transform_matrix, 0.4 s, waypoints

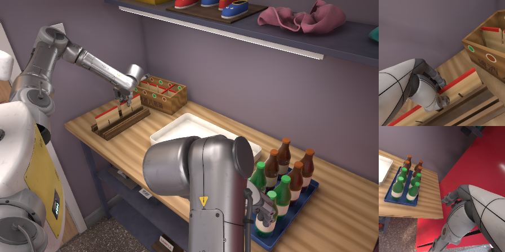R 482 -276 1215, 0 0 -100, 100 0 0, 104, tips 9 -10 133, 25 112 135, 7 113 135, -11 113 131. L 399 700 947, -2 4 -100, 51 -86 -4, 11, tips 16 -36 134, 26 -63 136, 7 -64 136, -11 -44 71. Base. Camera 302 -557 1694, 26 76 -60, 94 -34 -2
right matrix: 0.000 1.000 -0.002 0.482 1.000 0.000 0.000 -0.276 0.000 -0.002 -1.000 1.215; gripper: 0.104; thumb: 0.009 -0.010 0.133; index: 0.025 0.112 0.135; middle: 0.007 0.113 0.135; ring: -0.011 0.113 0.131
left matrix: 0.862 0.507 -0.023 0.399 0.507 -0.861 0.039 0.700 0.000 -0.045 -0.999 0.947; gripper: 0.011; thumb: 0.016 -0.036 0.134; index: 0.026 -0.063 0.136; middle: 0.007 -0.064 0.136; ring: -0.011 -0.044 0.071
base: 0.000 0.000 0.000

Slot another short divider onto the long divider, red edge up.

left matrix: 0.862 0.507 -0.023 0.399 0.507 -0.861 0.037 0.701 -0.001 -0.044 -0.999 0.944; gripper: 0.000; thumb: 0.018 -0.042 0.134; index: 0.026 -0.056 0.136; middle: 0.007 -0.055 0.136
